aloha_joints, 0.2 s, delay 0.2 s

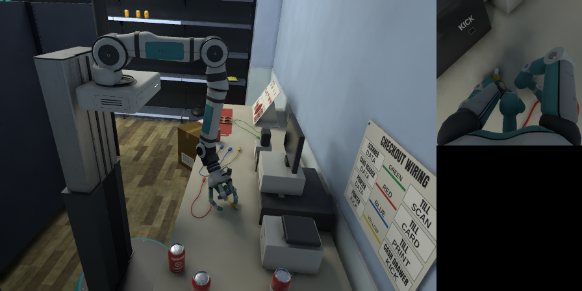R joints -11 81 106 53 -49 153, 514 -67 31, 47 -53 -71, -82 3 -57, 48, tips 0 28 101, 25 -8 108, 25 31 146, 17 -22 71, -36 -16 146. Torso joints 981. Base. Camera 506 -940 760, -5 88 -46, 99 9 5
[-0.188, 1.414, 1.858, 0.924, -0.857, 2.665, 0.30, 0.000, 0.028, 0.101, 0.025, -0.008, 0.108, 0.025, 0.031, 0.146, 0.017, -0.022, 0.071, -0.036, -0.016, 0.146, 0.981, 0.000, 0.000, 0.000]

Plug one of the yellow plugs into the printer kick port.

[-0.168, 1.413, 1.885, 0.899, -0.872, 2.682, 0.31, 0.000, 0.032, 0.090, 0.025, -0.009, 0.109, 0.024, 0.032, 0.146, 0.015, -0.020, 0.085, -0.039, -0.004, 0.147, 0.981, 0.000, 0.000, 0.000]
